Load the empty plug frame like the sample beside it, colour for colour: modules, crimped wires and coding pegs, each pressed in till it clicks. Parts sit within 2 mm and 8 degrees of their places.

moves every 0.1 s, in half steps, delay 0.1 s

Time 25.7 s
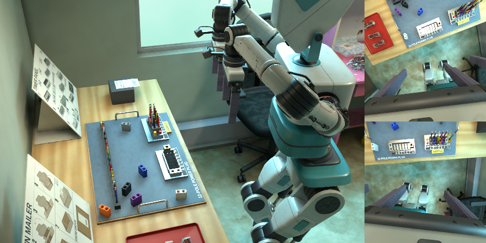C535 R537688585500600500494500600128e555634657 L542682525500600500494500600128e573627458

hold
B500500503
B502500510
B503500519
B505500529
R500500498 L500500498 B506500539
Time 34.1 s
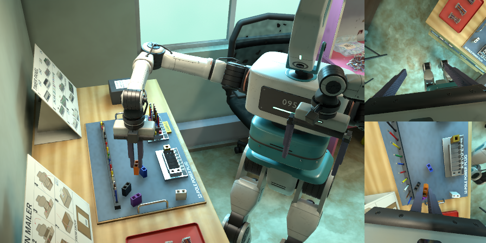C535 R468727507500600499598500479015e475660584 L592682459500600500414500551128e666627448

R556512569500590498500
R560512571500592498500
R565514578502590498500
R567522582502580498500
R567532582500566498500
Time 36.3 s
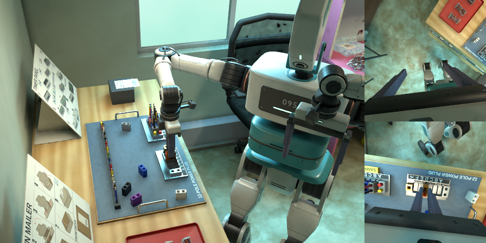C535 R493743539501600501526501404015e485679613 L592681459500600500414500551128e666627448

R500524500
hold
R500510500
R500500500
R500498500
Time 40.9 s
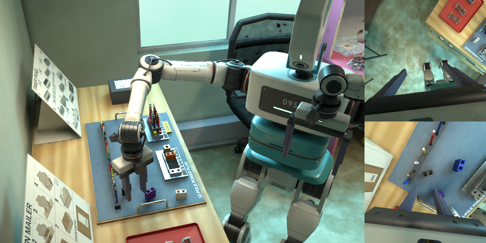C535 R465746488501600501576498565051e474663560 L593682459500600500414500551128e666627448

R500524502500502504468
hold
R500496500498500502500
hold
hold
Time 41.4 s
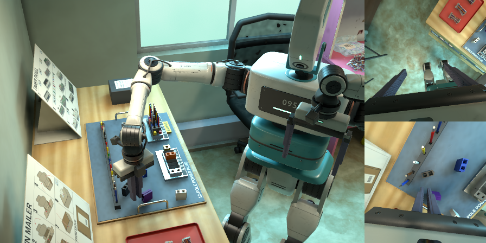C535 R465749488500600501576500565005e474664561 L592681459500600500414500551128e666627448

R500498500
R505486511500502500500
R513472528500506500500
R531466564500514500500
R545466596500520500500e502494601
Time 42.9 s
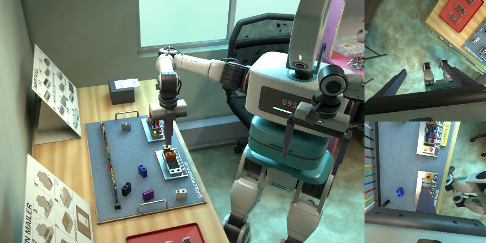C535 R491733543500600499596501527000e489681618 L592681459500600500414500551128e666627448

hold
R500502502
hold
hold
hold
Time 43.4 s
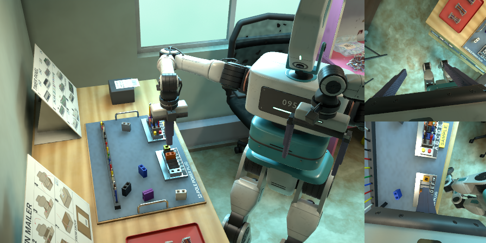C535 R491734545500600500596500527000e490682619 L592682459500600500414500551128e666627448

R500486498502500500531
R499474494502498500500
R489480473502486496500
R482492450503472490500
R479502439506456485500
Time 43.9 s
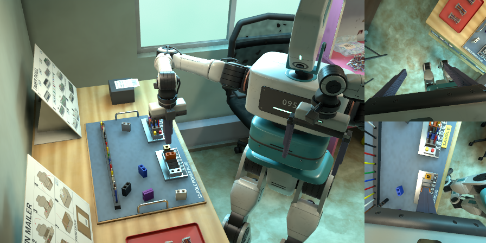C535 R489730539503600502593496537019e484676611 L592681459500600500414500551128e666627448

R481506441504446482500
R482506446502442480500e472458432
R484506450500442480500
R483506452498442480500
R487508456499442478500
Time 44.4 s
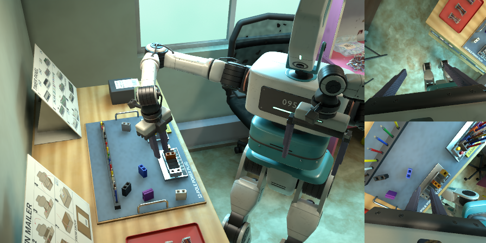C535 R485732526517598511563481575031e477667595 L592682459500600500414500551128e666627448

R487504456495444477500
R487504458493444475500
R487506458491444475500
R487506456491444475500
R485504454489446473500
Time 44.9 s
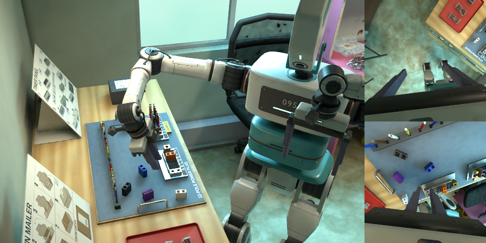C535 R482733514532593519510476597031e474663576 L592682459500600500414500551128e666627448

R483504452487448470500e504502418
R482506448485448470500
R480508443483450472500
R479512441485460476500
R476516443488470481500
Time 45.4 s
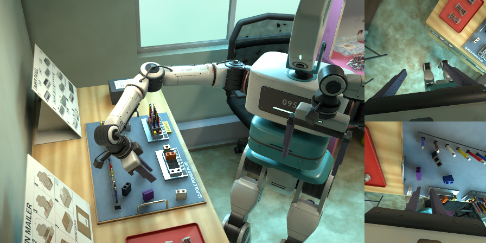C535 R477735499546584527460493591031e475666551 L592682459500600500414500551128e666627448

R484522462493482489500
R494526485
R496520498
R498510500498500502500
hold
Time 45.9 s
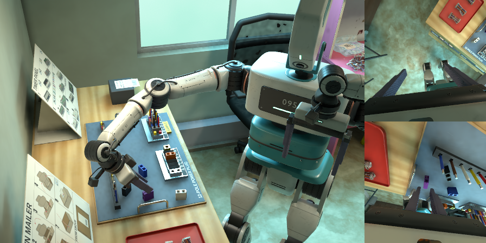C535 R475740493549582529450500586031e481673535 L592682459500600500414500551128e666627448

hold
R498500500
hold
hold
R500508502
R500516502502500500500
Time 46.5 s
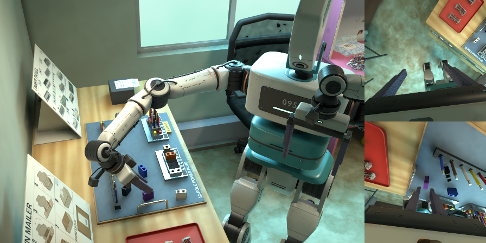C535 R475740492549582529449500586031e481673536 L592682459500600500414500551128e666627448

R500528502
R500534500
R500528500
R500516500
R500506498
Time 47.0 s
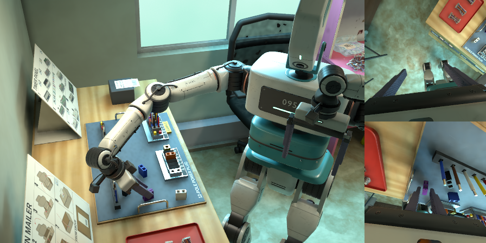C535 R475747493549582530449499586031e482676534 L592682459500600500414500551128e666627448

R500502498
R500502500
R500502500500500500469
R500500500
hold
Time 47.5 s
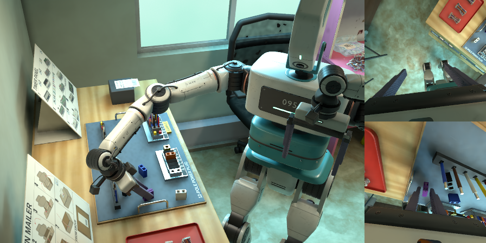C535 R475748493549582530449499586031e482677534 L592682459500600500414500551128e666627448

hold
hold
hold
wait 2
R500486502
R500474502498500502500
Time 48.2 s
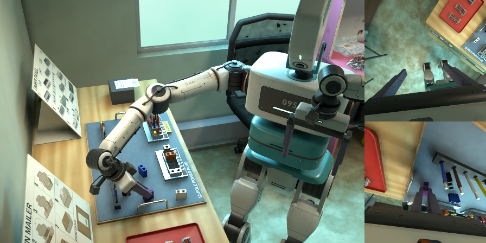C535 R475748493549582530449499586015e482677534 L592682459500600500414500551128e666627448

R505478507495500509500
R513486510492502519500
R515492512489502527500e474456582
R511496511484502536500e478458582
R507500509481502544500e484466583
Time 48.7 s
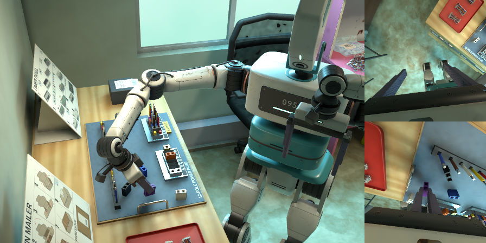C535 R477744495534591523451497587015e475666552 L592682459500600500414500551128e666627448

R505500507476502550500e491470581
R503500506476502552500
R503498506476502552500
R504498504476504552500
R502496504474504551500
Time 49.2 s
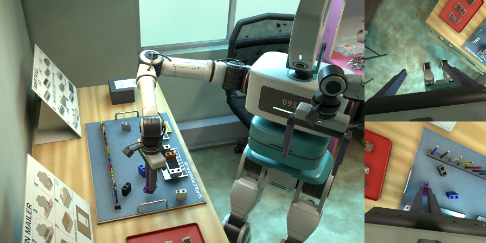C535 R477744497492600502454494589015e474661568 L592682459500600500414500551128e666627448

R502492504474502553500
R503490506474502553500
R505488505474502553500
R505488507472502553500
R509490509472502549500
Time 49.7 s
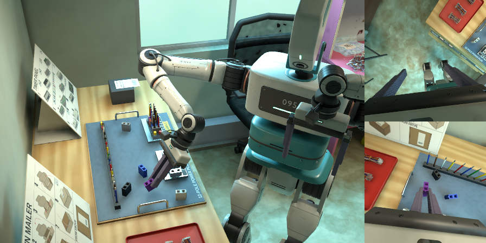C535 R478742498445581479459496591015e473663570 L592682459500600500414500551128e666627448

R515506510478502536500
R517526510488502521500
R511538507495500509500
R504538502
R500528500
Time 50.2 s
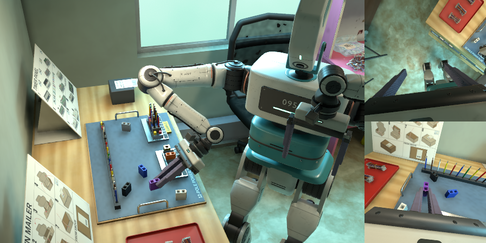C535 R482746501425558468461500592015e474673554 L592682459500600500414500551128e666627448

R500516500
R500510500
R500504500500500500510
R500502500500500500509
hold
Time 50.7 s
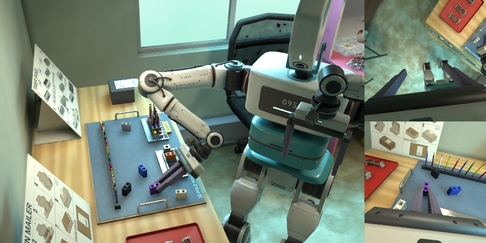C535 R482750501425558468461500592015e475674553 L592682459500600500414500551128e666627448

hold
hold
hold
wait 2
R500482500
R500462500
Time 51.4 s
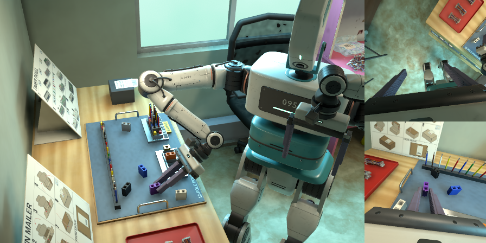C535 R482749501425558468461500592024e474673554 L592682459500600500414500551128e666627448

R496454500496504496500
R492458499493508489500e496466536
R492474499485518474500
R496490500478530461527
R498498500477538457500
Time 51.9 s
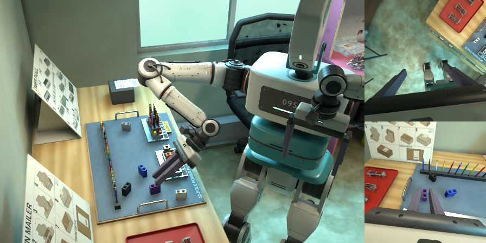C535 R480740501432568471475516596024e473667566 L592682459500600500414500551128e666627448

R500500500479540457500
R502502500481540457500
R500500502483542458500
R500500502487544460500
R502500502488546460500
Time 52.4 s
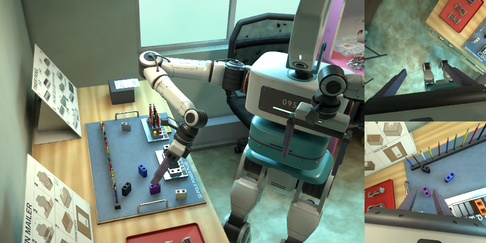C535 R480740501454587481524532592051e473667577 L592682459500600500414500551128e666627448

R502500500490546463500
R502500502494548465500
R502500502498548466500
R500500502500548466500e500494500
R500498502502550468500
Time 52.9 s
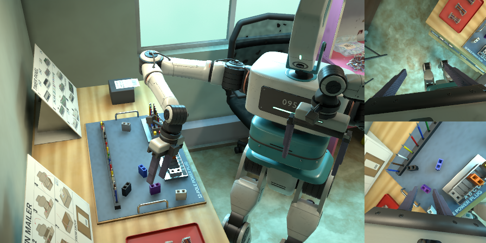C535 R481740501478597491567522571051e473667579 L592682459500600500414500551128e666627448

R500498502503550470500
R496500500507542475500
R492502497506532481500
R494512497503518490500
R496524502
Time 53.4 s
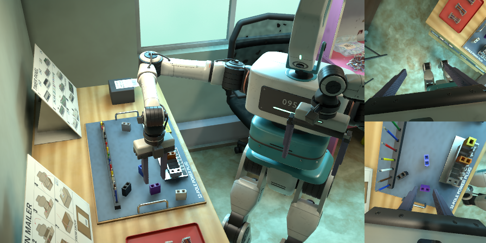C535 R480740501500600500592500540051e473667576 L592682459500600500414500551128e666627448

R498520502500500500500
R500506500
hold
hold
hold
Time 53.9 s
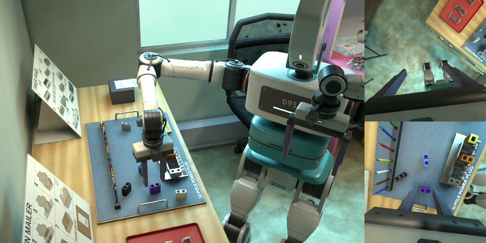C535 R480743501500600500592500539051e473668576 L592682459500600500414500551128e666627448

R502506500500498500500
R502512500
R502520500500498500500
R500524500
R500520500
R500512500500500500460
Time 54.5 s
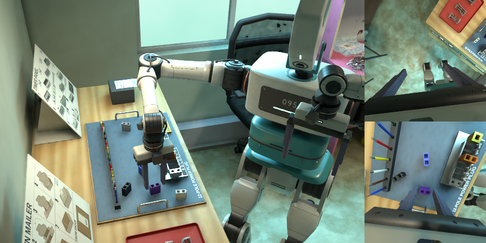C535 R480747501500600500592500540051e473669575 L592682459500600500414500551128e666627448

R500506500500500500460
R500502500500500500460
hold
R500498500500500500460
R500498500500500500490
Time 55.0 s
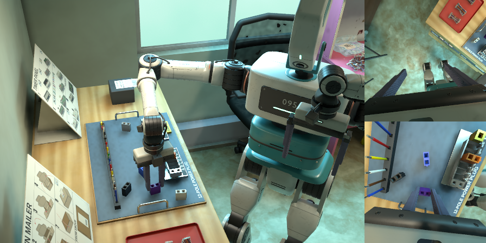C535 R480749501500600500592500540038e473669575 L592682459500600500414500551128e666627448

R500498500500500500490
R503488508500500500490
R506474521500502500500
R512466550500504500500
R521462579500508500500
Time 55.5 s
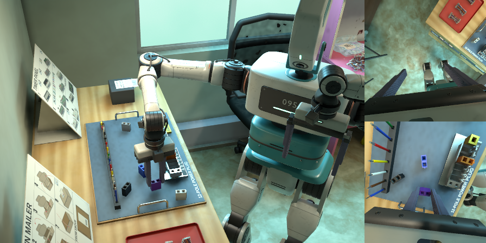C535 R481745505500600500592500539037e473669578 L592682459500600500414500551128e666627448

R527460598500510500500
R530460606502510500500
R530462608502512498500
R530464604502512498500
R526474592502508498500e551534578
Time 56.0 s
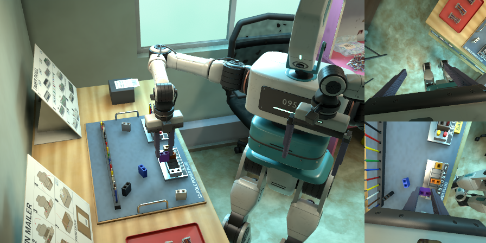C535 R488734532499600499595501530037e480672604 L592682459500600500414500551128e666627448

R520488573502504498500
R511506542502502498500
R504516517
R502514502
R500508500
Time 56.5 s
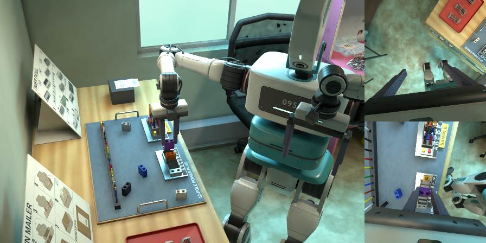C535 R492734545500600500596500527037e490679619 L592682459500600500414500551128e666627448

R500504500
hold
hold
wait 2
R500508500
R500518500
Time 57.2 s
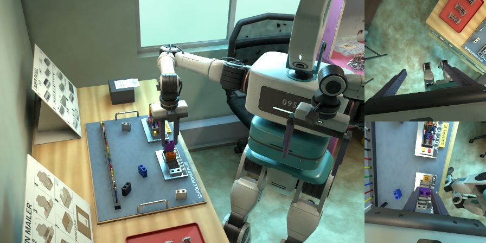C535 R492734545500600500596500527037e490679619 L592682459500600500414500551128e666627448

R500524498
R500524498
R500522498
R500520498
R500520500
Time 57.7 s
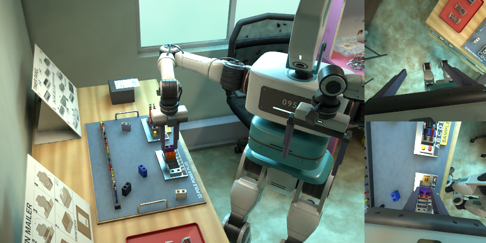C535 R492740545500600500596500527037e490678619 L592682459500600500414500551128e666627448

R500522500
R500524500
R500526500
R500526500
hold
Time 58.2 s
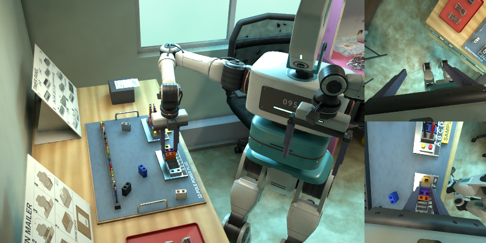C535 R492744545499600500596501527037e490678620 L593681459500600500414500551128e666627448

R500508500
R500498500
R500494500
hold
hold
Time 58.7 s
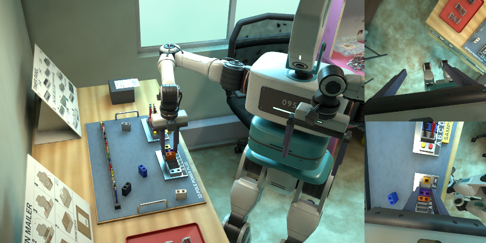C535 R492745545500600500596500527037e490678620 L592682459500600500414500551128e666627448

hold
R502494500500500500510
R502494500500500500508
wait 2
R500498500
R498484500500502500500
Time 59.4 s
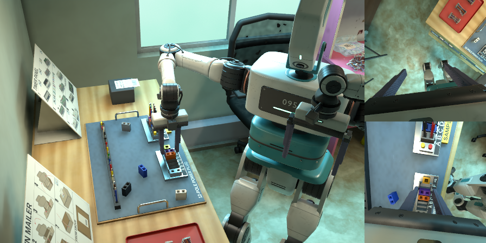C535 R492744544500600500596500527045e490678620 L592681459500600500414500551128e666627448

R501466494500504500500
R508468469500504500500
R513478437500506500506
R521490404500510500500
R526500380500512500500
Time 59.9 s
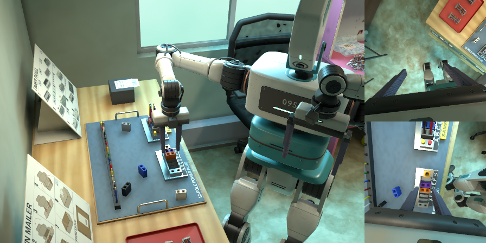C535 R493738538500600500597500524045e485675612 L592682459500600500414500551128e666627448

R529504369500514500500e447452349
R530504367500514500500e465454349
R527506374498512500500e484470363
R525514392498510500500e497484385
R516522431
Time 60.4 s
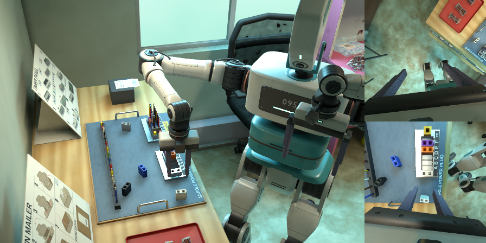C535 R502739501500600501599500511051e473663566 L592682459500600500414500551128e666627448

R505528470
R499520492
hold
R500502500
hold
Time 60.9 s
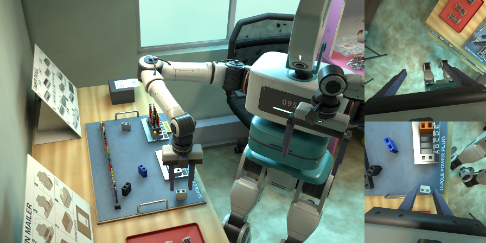C535 R503743494499600500600501510051e474664562 L592682459500600500414500551128e666627448

hold
hold
R500514502500500498500
R502528502
R500528502
R500518500498500500460
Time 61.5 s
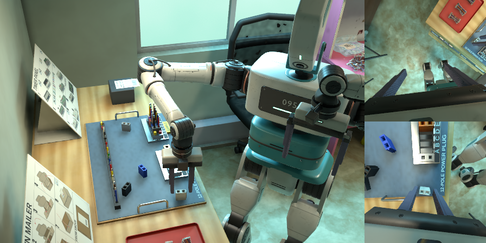C535 R503747495500600501600500510051e473666562 L592682459500600500414500551128e666627448

R500508500498500500460
R500502500500500500460
hold
R500500500500500500460
R500500500500500500490
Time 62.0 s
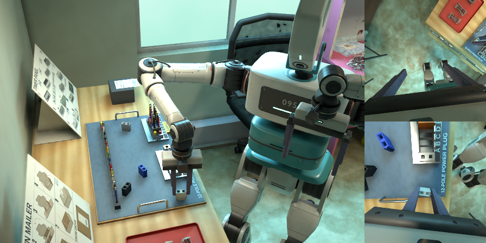C535 R503749494501600500600499510037e473667562 L592682459500600500414500551128e666627448

R500496502500498500490
R499484508500498500490
R495470522500498500500
R488462555500496500500
R480460588500492500500
R475462610500490500500
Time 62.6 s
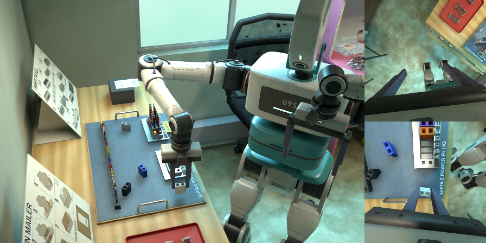C535 R502743500500600500599500512037e473666570 L592682459500600500414500551128e666627448

R472468618502488500500
R472470620502486500500
R474470622504488500500
R474476618504490500500
R475486608502492500500e571550601
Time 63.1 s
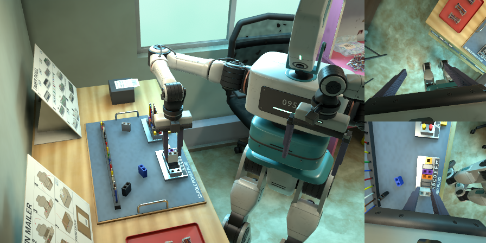C535 R495734532500600499597500523037e481673606 L592682459500600500414500551128e666627448

R481500574502494498500
R489512539
R494514517
R499508508
hold
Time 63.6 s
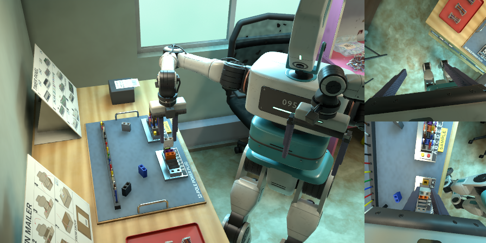C535 R490734549501600500596499527037e493681623 L592682459500600500414500551128e666627448

hold
hold
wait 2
R498512500500500502500
R498522500
R500526498
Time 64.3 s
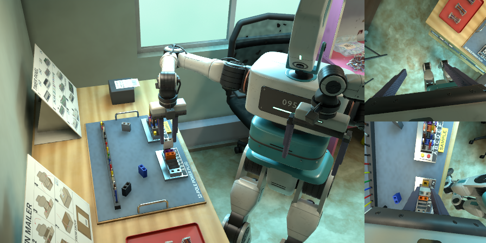C535 R490736549500600500596500527037e494681623 L592682459500600500414500551128e666627448

R500524496500502500500
R500522498
R500520500
R500522500
R500522500
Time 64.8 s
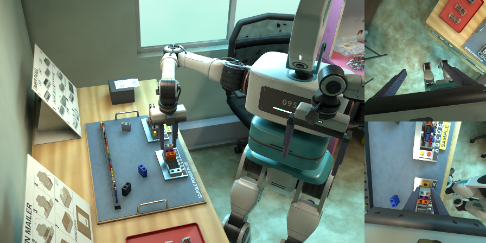C535 R490742549500600500596500526037e494680624 L592681459500600500414500551128e666627448

R500524500
R500526500
R500528500
hold
R500510500e500508498
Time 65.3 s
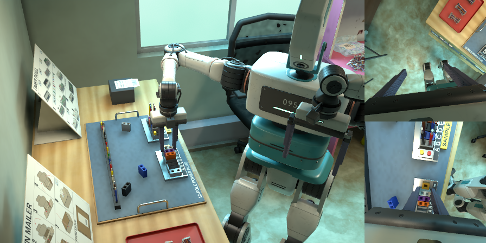C535 R490745549499600500596501526037e495680624 L593682459500600500414500551128e666627448

R500500500
R500498500
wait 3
R500498500500500500510
R500498500500500500508
hold
